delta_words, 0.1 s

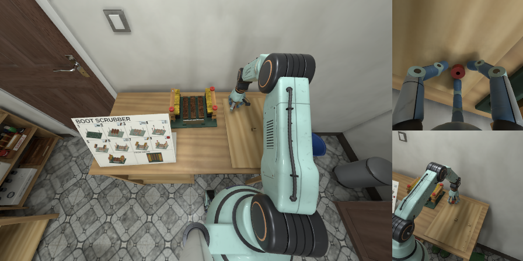R 256 714 568, 0 100 1, -100 0 0, 42, tips 0 -29 147, 25 15 147, -25 14 147. Base. Head 0 62. Camera 741, 0 88 47, 100 0 0

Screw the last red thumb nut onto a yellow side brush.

R right 0 close 11t500506500i496498500m505497500 B500500500
